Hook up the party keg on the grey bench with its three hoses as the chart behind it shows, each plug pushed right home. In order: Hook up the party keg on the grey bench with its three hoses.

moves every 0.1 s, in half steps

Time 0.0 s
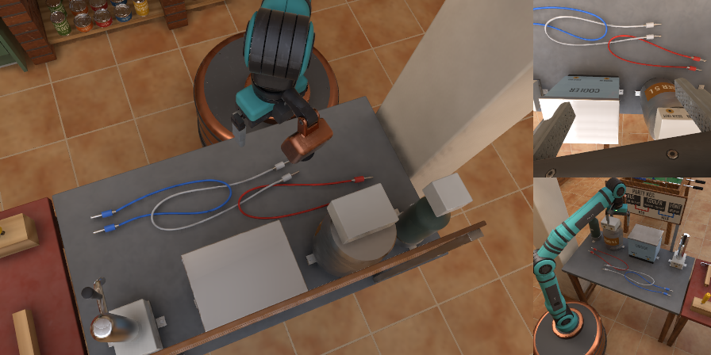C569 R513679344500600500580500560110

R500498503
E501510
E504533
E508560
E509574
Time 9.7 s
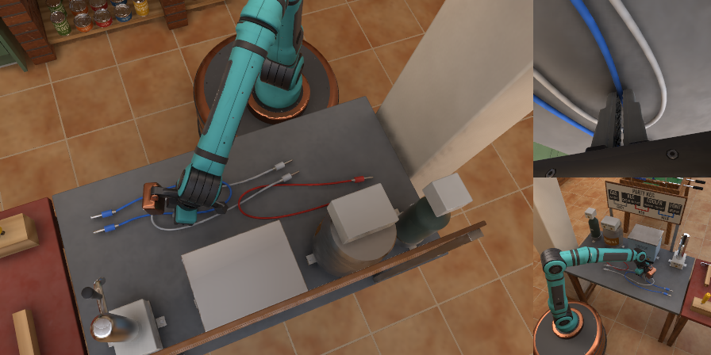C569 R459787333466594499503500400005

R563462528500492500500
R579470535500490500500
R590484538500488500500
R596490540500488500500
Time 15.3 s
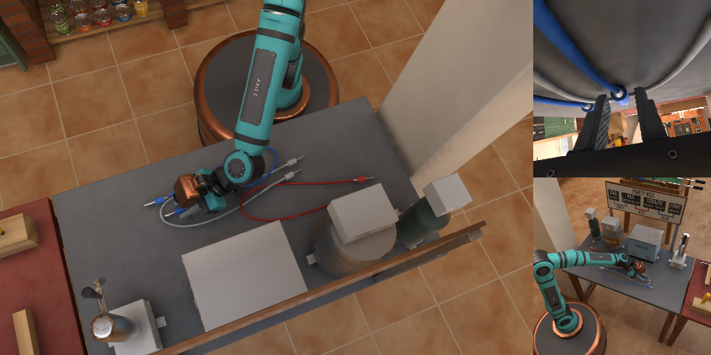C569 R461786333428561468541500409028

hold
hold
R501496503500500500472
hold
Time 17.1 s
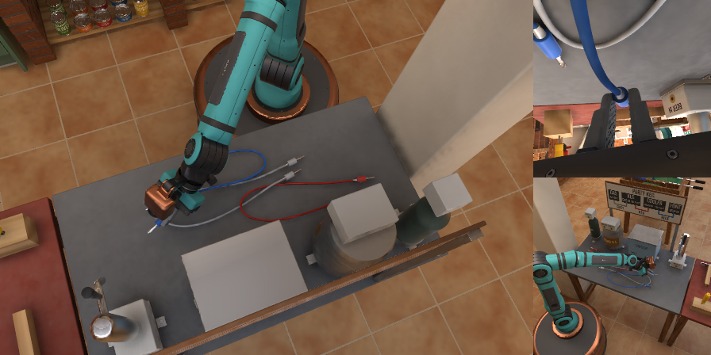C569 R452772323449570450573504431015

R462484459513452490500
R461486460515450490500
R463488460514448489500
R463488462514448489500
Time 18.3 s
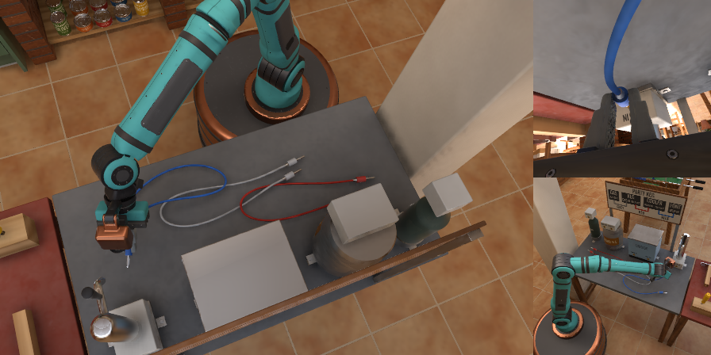C569 R435771304502578438600499502015

R465516457476450498500
R469516459476450498500
R476520456478456497500
R480524449482464496500
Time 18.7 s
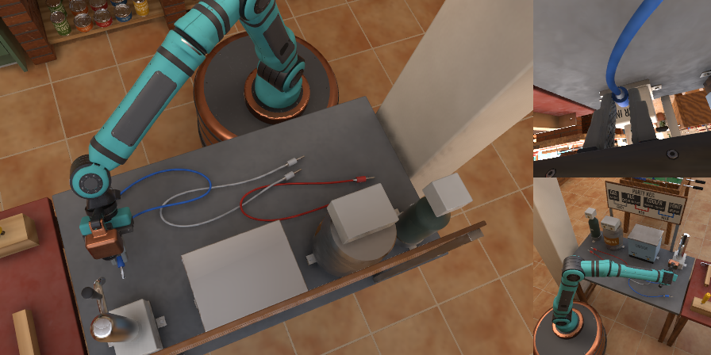C569 R429775296521570432596500529015

R492530440488476497500
R505534432
R512528443
R512518462
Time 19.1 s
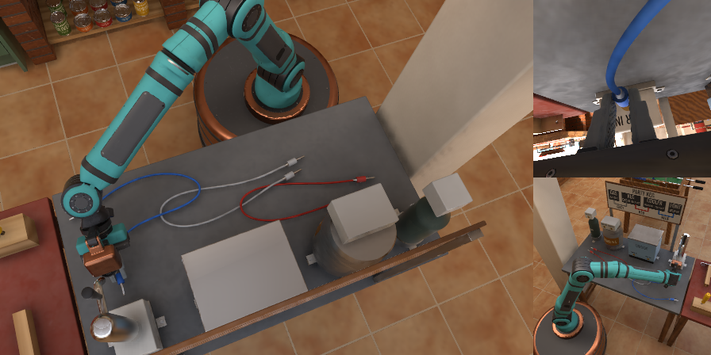C569 R430780286527567431593500537015

R507506483497500501500
hold
hold
hold
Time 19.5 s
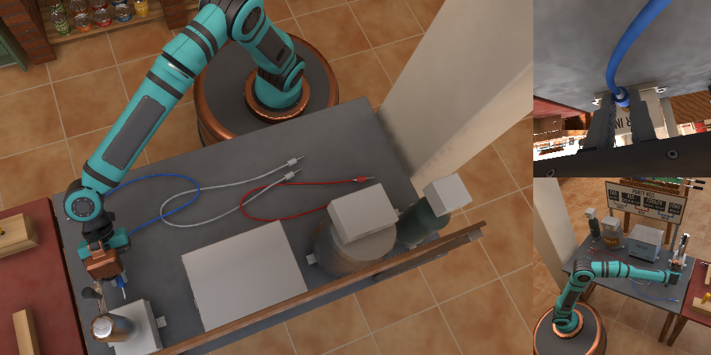C569 R430781285527567431593500537015

R503498497
R506498491
R507498483
R507498481500498500500
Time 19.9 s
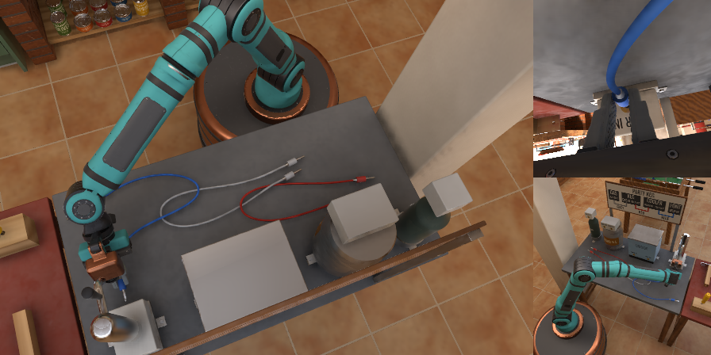C569 R430781284527567431593500537015

R507498481
R508498484
R508496486
R509496484500500500500
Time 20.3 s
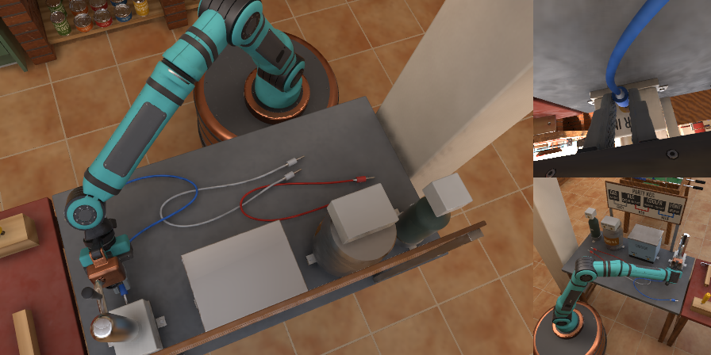C569 R432781281528567431593500537015

R507496481
R509496478
R512496475
R512496475
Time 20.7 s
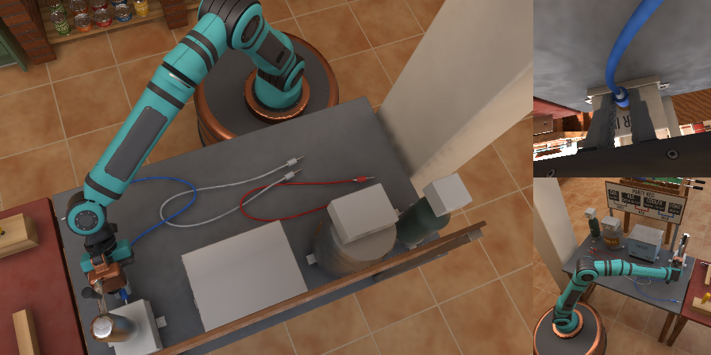C569 R433781278528567432593500537015

R514496471
R513496473
R510496474
R510498474
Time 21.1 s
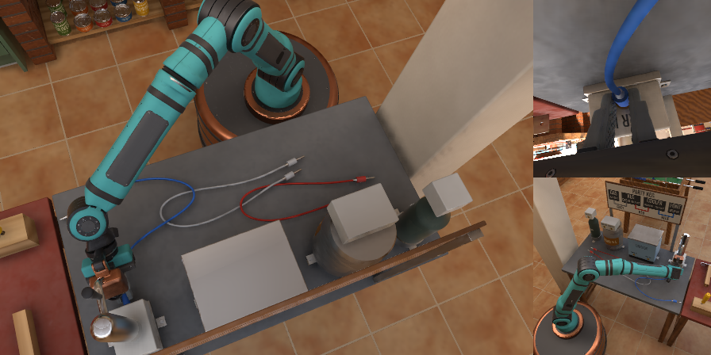C569 R434781274527568432593500537015

hold
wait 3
R503496499
R500496506
hold
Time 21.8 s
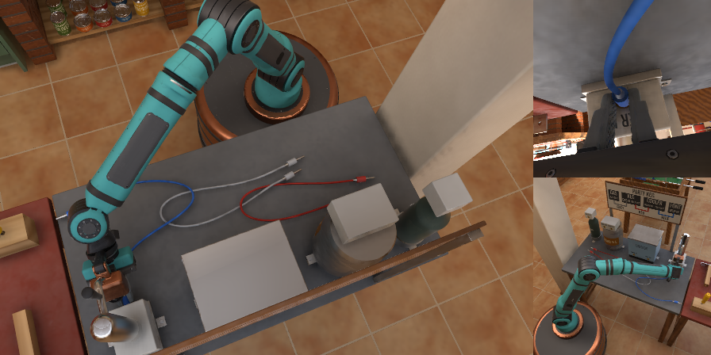C569 R434781274527568432593500537015

R500496506
hold
hold
R502496505500500500519
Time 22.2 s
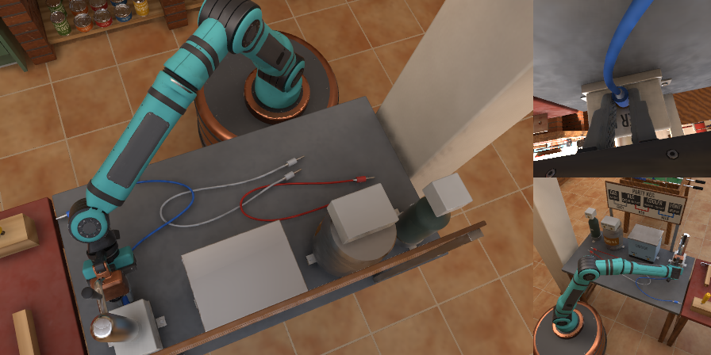C569 R434781274527567431593500537015

hold
hold
hold
R493490517
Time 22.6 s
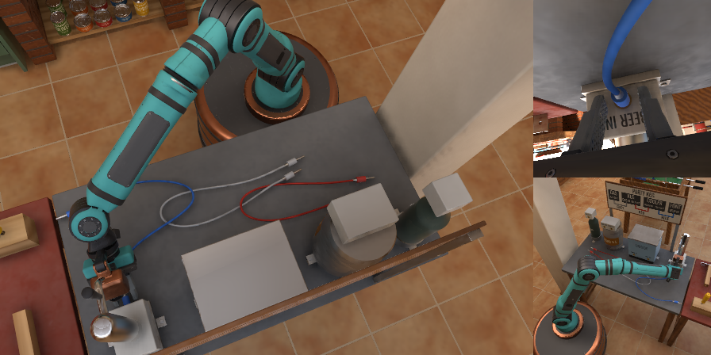C569 R434781274527567431593500537034

R483474543
R473458569
R468446586
R465440594501502498500
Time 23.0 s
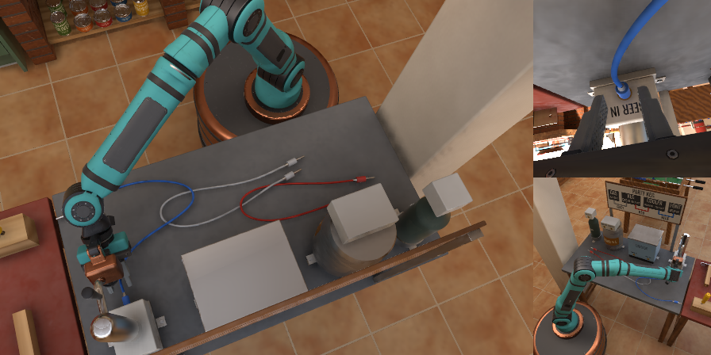C569 R431776283527567431593500537034

R462430597503506499500
R460418596506512500500
R457402599510520502500
R459394600514526503500
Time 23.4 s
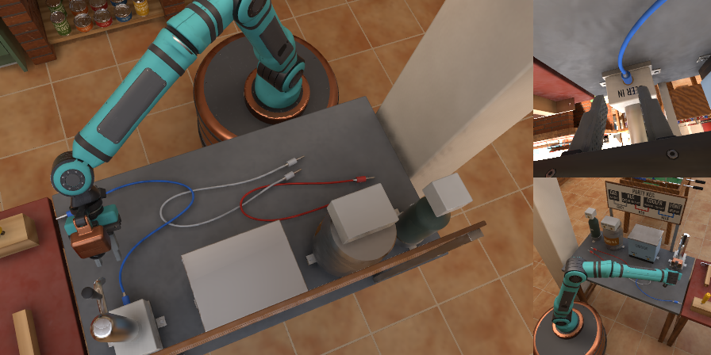C569 R425764297523569431595499531034

R457388601516530503500
R457384600516530503500
R457384600515532504500
R455382601516532503500
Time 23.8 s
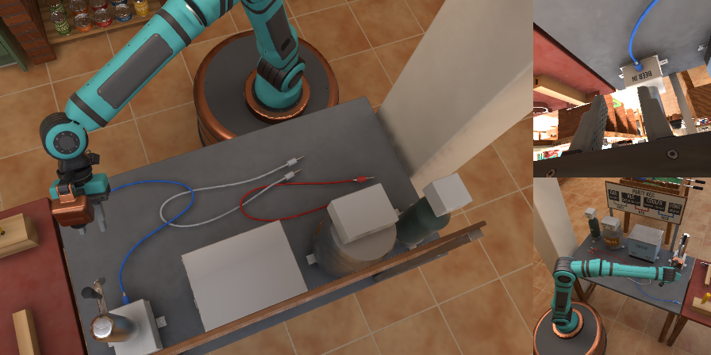C569 R419750310513574434598498518034

R457382602518532503500
R456382603518532502500
R456382602518532504500
R465400586514526503500
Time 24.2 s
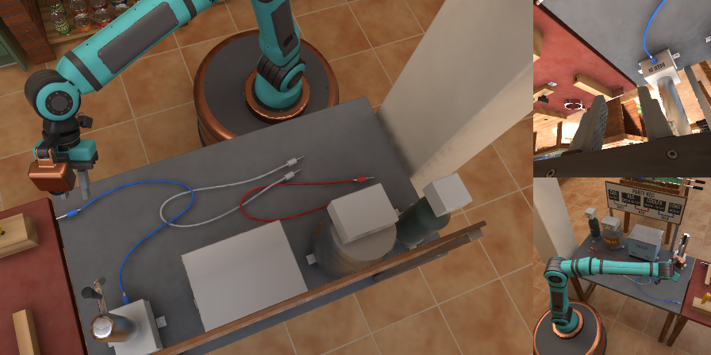C569 R412731326500580440600499499034

R477430560
hold
R495486512502504502500
hold
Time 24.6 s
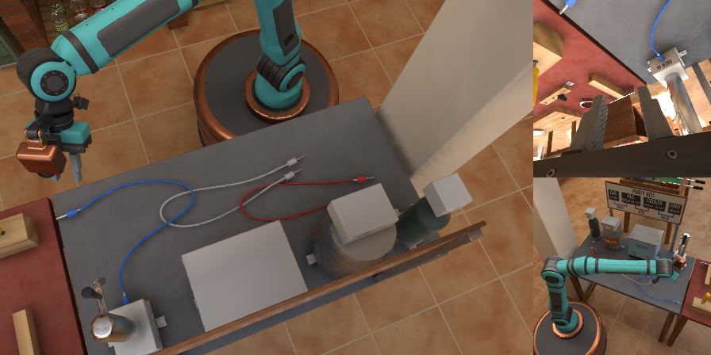C569 R410725332497582443600500494034

hold
hold
R494520502496514502500
R488546503492530505500
